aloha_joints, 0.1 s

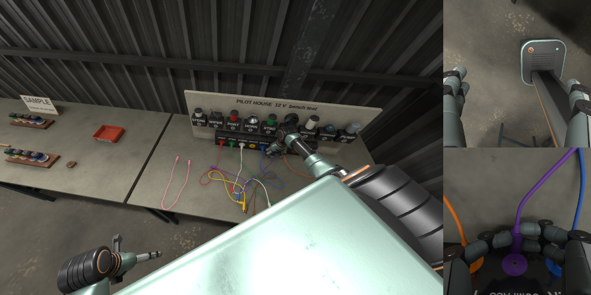R joints 4 40 70 39 -73 -73, 432 -539 34, 9 -5 -100, 49 87 0, 6, tips 0 -13 129, 12 9 131, -12 10 130. L joints -33 7 139 7 -105 91, 232 247 132, 0 -1 -100, -9 -100 1, 126, tips 0 75 145, 12 -74 147, -12 -74 147. Torso joints 906. Base. Head -26 53. Camera 118 -33 799, 54 -26 -80, -44 -90 0
[-0.580, 0.125, 2.419, 0.123, -1.836, 1.585, 1.00, 0.000, 0.075, 0.145, 0.012, -0.074, 0.147, -0.012, -0.074, 0.147, 0.070, 0.690, 1.229, 0.673, -1.282, -1.275, 0.05, 0.000, -0.013, 0.129, 0.012, 0.009, 0.131, -0.012, 0.010, 0.130, 0.906, 0.000, 0.000, 0.000, -0.451, 0.931]

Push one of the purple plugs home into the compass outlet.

[-0.581, 0.125, 2.420, 0.123, -1.835, 1.585, 1.00, 0.000, 0.075, 0.145, 0.012, -0.074, 0.147, -0.012, -0.074, 0.147, 0.135, 0.678, 1.151, 0.670, -1.295, -1.322, 0.00, 0.000, 0.010, 0.110, 0.012, -0.011, 0.116, -0.012, -0.012, 0.116, 0.906, 0.000, 0.000, 0.000, -0.451, 0.931]
